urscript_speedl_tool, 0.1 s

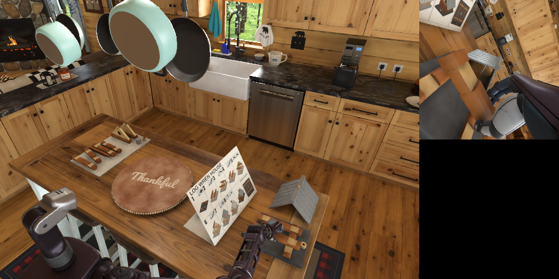R 275 1012 709, 43 90 2, 43 -22 88, 30, tips 13 17 104, 20 60 105, 6 60 106, -9 36 47, -18 36 43. Base. Camera 2043, -1 58 82, 100 1 0

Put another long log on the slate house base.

speedl(in_tool([0.032, 0.000, 0.054, -0.01, -0.05, -0.02]), a=5)
rq_move(206)
set_thumb([0.000, 0.000, 0.000])
set_index([0.000, 0.000, 0.000])
set_middle([0.000, 0.000, 0.000])
set_ring([0.000, 0.000, 0.000])
set_little([0.000, 0.000, 0.000])
set_base([0.000, 0.000, 0.00])
